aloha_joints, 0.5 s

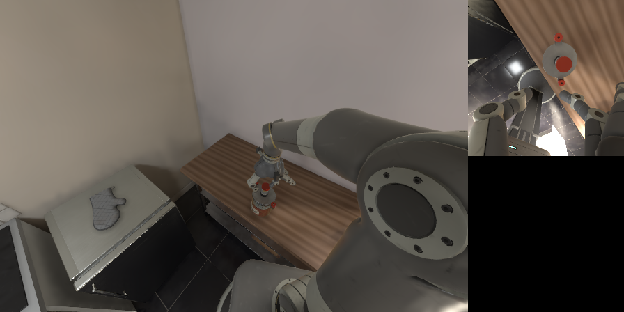R joints -31 2 -16 124 -17 64 60, 439 111 311, 0 1 -100, 46 -89 0, 52, tips 0 -39 176, 30 124 157, 0 37 178, -30 124 157. Torso joints 899. Base. Camera 21 171 882, 71 13 -69, 18 -98 0
[-0.548, 0.027, -0.272, 2.156, -0.290, 1.122, 1.051, 0.34, 0.000, -0.039, 0.176, 0.030, 0.124, 0.157, 0.000, 0.037, 0.178, -0.030, 0.124, 0.157, 0.899, 0.000, 0.000, 0.000]

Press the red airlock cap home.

done
